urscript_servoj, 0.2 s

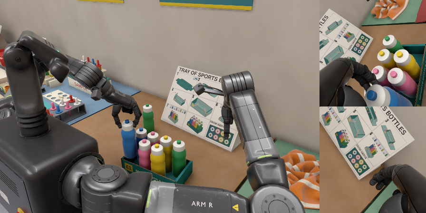R joints 86 63 -52 107 81 -85 21, 492 -293 241, 0 0 -100, 94 34 0, 73, tips 15 3 125, 24 91 126, 6 91 125, -10 40 66, -21 39 60. L joints 124 38 -93 133 84 -65 62, 346 28 218, 0 0 -100, -77 64 0, 35, tips 15 -20 124, 24 -70 126, 5 -69 125, -10 -43 56, -22 -42 51. Torso joints 241. Base. Camera -174 -550 699, 68 56 -48, 61 -79 -4
servoj([1.4968, 1.1074, -0.9009, 1.8749, 1.4151, -1.4908, 0.3636]) # right
rq_move(61) # right
set_thumb([0.015, 0.003, 0.125]) # right
set_index([0.024, 0.091, 0.126]) # right
set_middle([0.006, 0.091, 0.125]) # right
set_ring([-0.010, 0.040, 0.066]) # right
set_little([-0.021, 0.039, 0.060]) # right
servoj([2.1635, 0.6685, -1.6296, 2.3214, 1.4726, -1.1351, 1.0801]) # left
rq_move(163) # left
set_thumb([0.015, -0.020, 0.124]) # left
set_index([0.024, -0.070, 0.126]) # left
set_middle([0.005, -0.069, 0.125]) # left
set_ring([-0.010, -0.043, 0.056]) # left
set_little([-0.022, -0.042, 0.051]) # left
set_torso([0.241])
set_base([0.000, 0.000, 0.0000])

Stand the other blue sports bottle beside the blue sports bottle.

rq_move(62) # right
set_thumb([0.015, 0.004, 0.124]) # right
set_middle([0.007, 0.090, 0.125]) # right
set_little([-0.021, 0.039, 0.059]) # right
servoj([2.1467, 0.6491, -1.6403, 2.3013, 1.4493, -1.1278, 1.0809]) # left
rq_move(203) # left
set_thumb([0.017, -0.043, 0.118]) # left
set_index([0.022, -0.058, 0.123]) # left
set_middle([0.006, -0.058, 0.121]) # left
set_little([-0.021, -0.041, 0.052]) # left
set_base([0.000, 0.000, 0.0001])
